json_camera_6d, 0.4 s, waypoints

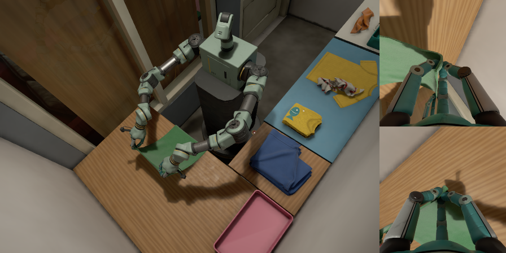R -331 116 1377, -35 76 55, 25 -49 84, 2, tips 0 -9 147, -3 6 143, -10 1 149. L -148 258 1271, -48 57 67, -13 70 -70, 0, tips 0 4 148, 10 -7 148, -6 -3 147. Base. Camera 2204, -16 -45 -88
{"right": {"position": [-0.331, 0.116, 1.377], "rotation": [-0.902, -0.431, 0.017, 0.249, -0.488, 0.837], "gripper": 0.002, "thumb": [0.000, -0.009, 0.147], "index": [-0.003, 0.006, 0.143], "middle": [-0.010, 0.001, 0.149]}, "left": {"position": [-0.148, 0.258, 1.271], "rotation": [0.868, 0.421, 0.261, -0.132, 0.704, -0.697], "gripper": 0.000, "thumb": [0.000, 0.004, 0.148], "index": [0.010, -0.007, 0.148], "middle": [-0.006, -0.003, 0.147]}, "base": [0.000, 0.000, 0.000]}

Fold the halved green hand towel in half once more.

{"right": {"position": [-0.333, 0.118, 1.377], "rotation": [-0.903, -0.430, 0.019, 0.251, -0.492, 0.834], "gripper": 0.038, "thumb": [0.000, 0.020, 0.127], "index": [-0.025, -0.014, 0.118], "middle": [0.029, -0.016, 0.115]}, "left": {"position": [-0.150, 0.261, 1.271], "rotation": [0.868, 0.422, 0.261, -0.132, 0.704, -0.698], "gripper": 0.043, "thumb": [0.000, -0.027, 0.125], "index": [-0.026, 0.015, 0.115], "middle": [0.028, 0.016, 0.115]}, "base": [0.000, 0.000, 0.000]}
